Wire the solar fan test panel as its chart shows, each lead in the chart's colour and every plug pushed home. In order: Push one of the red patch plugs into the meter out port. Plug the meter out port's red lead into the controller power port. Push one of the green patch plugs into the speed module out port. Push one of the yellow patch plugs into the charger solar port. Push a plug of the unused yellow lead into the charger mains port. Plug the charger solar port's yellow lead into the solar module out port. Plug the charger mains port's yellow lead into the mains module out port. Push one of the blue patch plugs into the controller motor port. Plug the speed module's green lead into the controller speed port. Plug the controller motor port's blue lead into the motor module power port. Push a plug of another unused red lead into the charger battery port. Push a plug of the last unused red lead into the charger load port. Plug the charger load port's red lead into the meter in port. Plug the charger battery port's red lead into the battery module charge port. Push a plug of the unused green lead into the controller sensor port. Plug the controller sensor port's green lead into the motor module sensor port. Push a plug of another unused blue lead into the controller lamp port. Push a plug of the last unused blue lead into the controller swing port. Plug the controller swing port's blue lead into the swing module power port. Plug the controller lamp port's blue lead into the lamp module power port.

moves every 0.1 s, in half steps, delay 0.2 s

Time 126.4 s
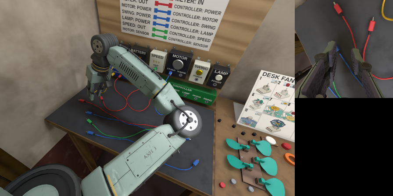C543 R444603365469595503568520570026e532582312

R433542543520446490500
R465542537517458493500
R489538526513470498500
R499524515506484500500
hold
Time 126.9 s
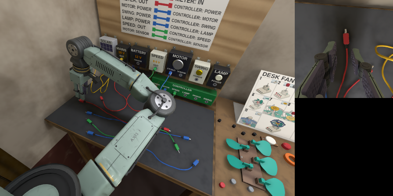C543 R427613374478597505528502596026e515582329

hold
hold
hold
R496520501
R491540501
R491544501
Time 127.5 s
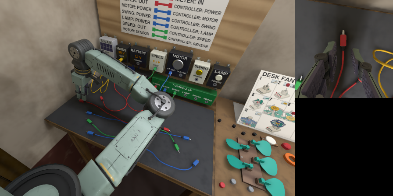C543 R427615376478597506524500597026e515584329

R493532502
R496520501e503504499
R497512501
hold
R500502500
